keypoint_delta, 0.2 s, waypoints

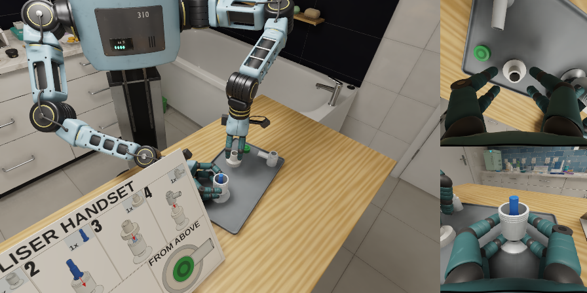R 31 604 501, 94 19 -29, -30 0 -95, 35, tips 19 -25 130, 19 26 131, -19 17 129, -19 -16 129. L 81 579 639, 0 100 0, -13 0 -99, 49, tips 19 32 131, 19 -33 131, -19 -32 131, -19 32 131. Base. Camera 641, 4 67 74, 100 -6 0

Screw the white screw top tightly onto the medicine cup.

R500501500496500486505500514t500518495i500473491m500487495r500511496 L500520498501500505500500497i500500500m500500500r500500500 B500500500
